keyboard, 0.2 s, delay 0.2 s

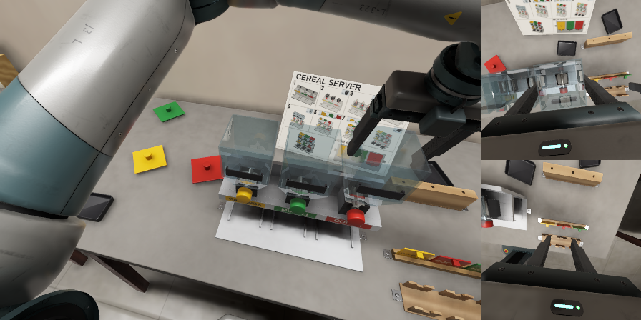R 502 379 190, 0 100 0, 97 0 -23, 52. L 267 315 297, 5 97 24, 97 1 -23, 104. Base. Camera 637, 0 75 66, 100 0 0

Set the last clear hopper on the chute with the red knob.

L> f8 x10
